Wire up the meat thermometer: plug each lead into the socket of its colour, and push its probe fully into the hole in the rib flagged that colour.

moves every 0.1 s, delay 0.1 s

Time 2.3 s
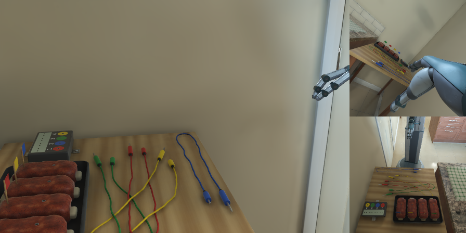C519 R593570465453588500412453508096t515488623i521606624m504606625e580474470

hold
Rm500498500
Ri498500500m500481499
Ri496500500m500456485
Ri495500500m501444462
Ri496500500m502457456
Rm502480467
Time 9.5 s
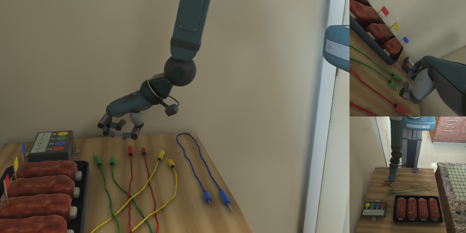C519 R463596482478596519402479493007t518531606i518563608m506544574e529466474

hold
hold
hold
hold
R500502500
R496512500
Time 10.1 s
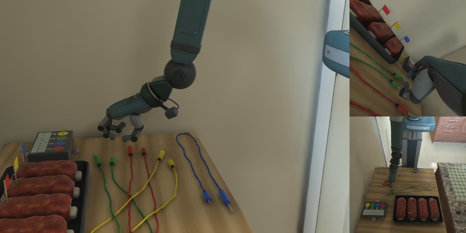C519 R463597482478596519402479493007t518531606i518563608m506544574e530468473

R491523500
R490529500
R492530500
R495524500
R497516500
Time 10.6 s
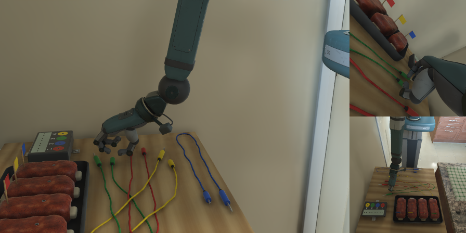C519 R459608482479596519402480493007t518531606i518563608m506544574e526479474

R499508500
hold
hold
Rt500505500i501495500
hold
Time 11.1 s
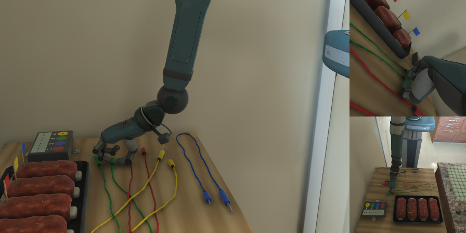C519 R458612482478596519402479493007t518531606i518563608m506544574e524483474

Ri501495500
Ri500495500
Rt500497500i500499500
Rt500500499i500497498m500500499
Rt501503497i501495496m500500497
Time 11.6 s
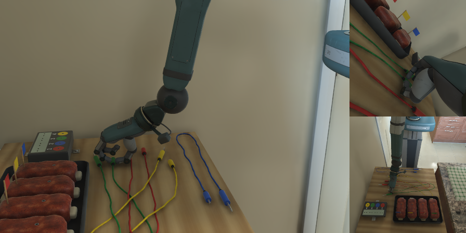C519 R458612482478596519402479493001t518534606i518558608m506544574e525483474

Rt501506497i501493497
Rt501507497m500500497
R502501496499500497500m500500497
R504502491498499494500m500500497
R506502486498498491500t501504499i501495498m500500497
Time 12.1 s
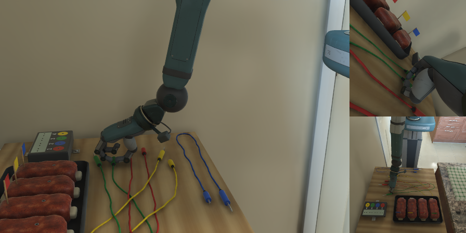C519 R459612481480596518402481493000t518538604i519555607m506544570e525482474

R507502483498498490500t500500501i500499500m500500497
R506500482498498490500t500500501i500499500m500500497
R506499485498499491500t500502500i500498500
R504499491498500494500t499502502i500499502m500500508
R501500496t499503502
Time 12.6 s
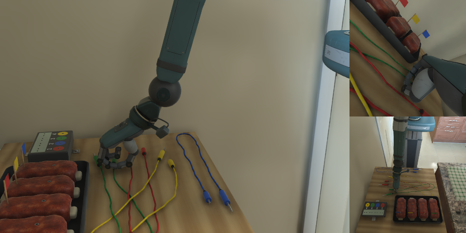C519 R463612473496599513400497491000t518539605i519552606m506544566e525479470

hold
Rt500501500i500498499
R500497500t500501499
R501488499t501498499i500501499
R501478498t500493500i499507499
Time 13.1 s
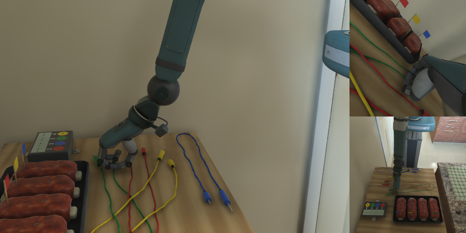C519 R463611472497599513400498491000t517540607i519552608m507544574e525478469

R501470497t500491502i499510500
R500469497500499500500t500493501
R500474498t500496500
R500482499
R500491500
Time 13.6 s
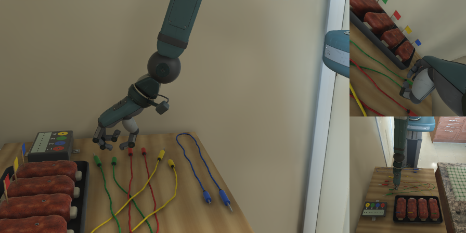C519 R463597471497599513400498490006t517532607i518562608m507544574e530466468

hold
R500500500
hold
R500502502
R498508508499502503500
R495515515499505506500
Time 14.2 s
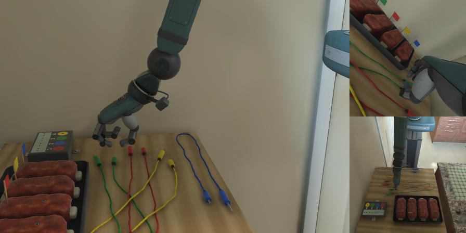C519 R463597471497599513400498491007t517531607i518562608m507544574e531465468

R494521519498507509500
R495524520498507509500
R496525518499505506500
R496523513500503503500
R497518508
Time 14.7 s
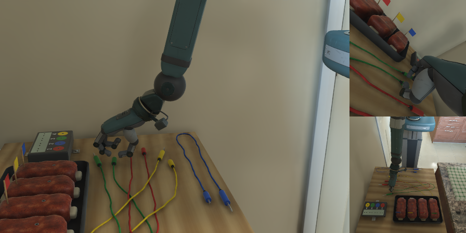C519 R460608480486598511401485501007t517531607i518562608m507544574e526476473

R499512504
R500506501
hold
hold
Rt500505500i500494500
hold
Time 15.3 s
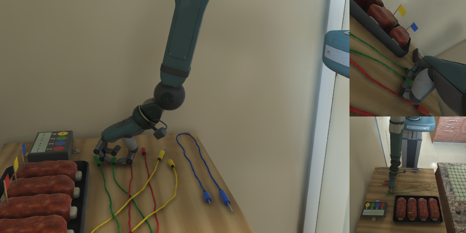C519 R459613482485598512401485502007t517531607i518562608m507544574e525482474

Ri501494500
Rt500501500i500499499
Rt501500498i501497497m500500499
Rt501503497i501494496m500500497
Rt501505496i502492496
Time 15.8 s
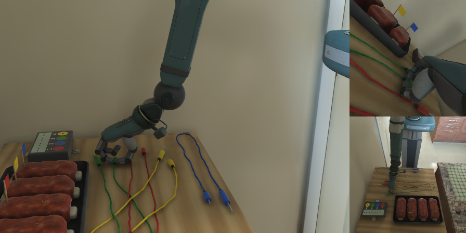C519 R459613482485598512401485502002t518534607i518558608m507544574e525482475

Ri501494497m500500497
R500499499500500499500t500507496i501493497m500500497
R502499495500498497500m500500497
R504499490500497494500m500500497
R506500486500496491500m500500497
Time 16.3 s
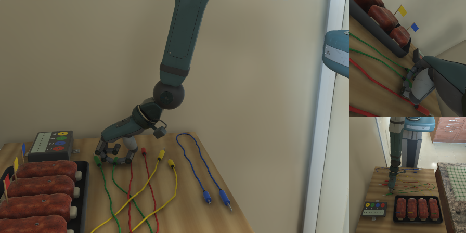C519 R460612481487598512401487501002t518534606i518557608m507544570e525481474

R505500486500496491500
R503500489501496493500m500500497
R502500493501497495500
Rt500507497m500500497
hold
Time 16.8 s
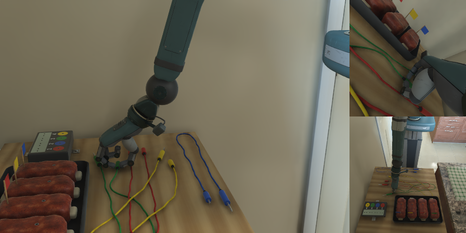C519 R462613475499599512400500494002t518534606i518557608m507544565e525479471

hold
R500502500t500506497m500501499
R500503500t500505497i501494497
R501506500t500504498i501495498
R501508500t500503498i501496498
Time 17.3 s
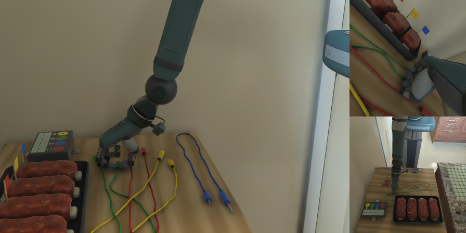C519 R462613475500599512400500494002t518534606i518557608m507545563e525479471

R501507500t500503499m500500501
R500504500t500502500i500497499
Rt500501500m500499502
Rm500499502
Rt501503499i501496498m500499503
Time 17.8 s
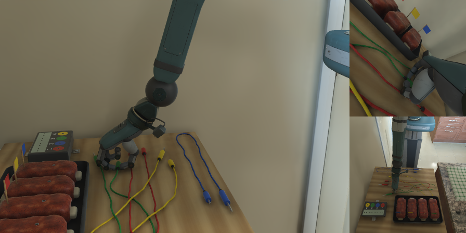C519 R462614475500599512400500494001t517535605i518557608m507545564e525480471

R500502500t501510496i502489495
R500501500t503518490i504483489m500500501
Rt503521488i505480486m500501498
Rt503521487
Rt503521487i505479485m500501497
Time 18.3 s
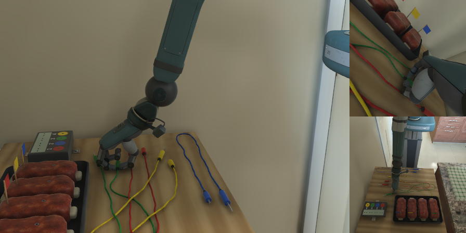C519 R462614475500599512400500494000t518536605i519556608m507544566e525480471

hold
hold
hold
R499497502499502501500
R497493503498504502500
R494490505496507505500
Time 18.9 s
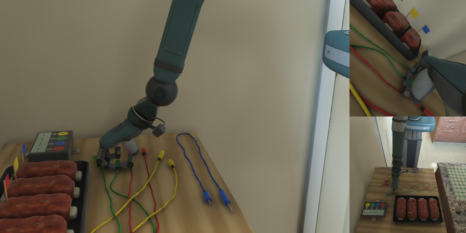C519 R462613475499599511400499496000t518536605i518556608m507545563e525480471

R492490507493510506500
R490490508491513507500
R489490509490513509500
R488490509490513509500
R488491510490513509500
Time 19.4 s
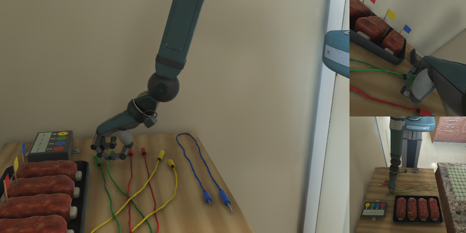C519 R457608478487599499402487517000t518536605i518556608m507545563e526478473

R487491511490513509500
R487492511489513509500
R487492510489512510500
R487493510489512510500
R486493511489511510500
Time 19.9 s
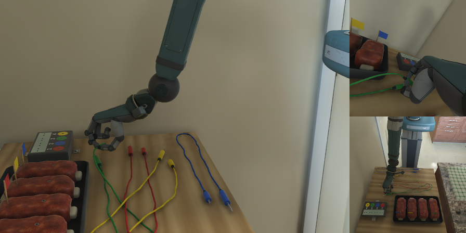C519 R449603483468594485412477542000t518536605i518556608m507545563e526480476

R486493511488511510500
R487493511488511510500
R487493511488510510500
R486493511488510511500
R486495511487509511500
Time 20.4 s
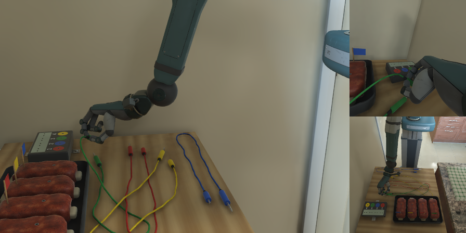C519 R441599489448581474428474564000t518536605i518556608m507545563e525484479

R485495511487509511500
R486495511487508510500
R486494511487508511500
R486495511487507511500
R486495511487507511500
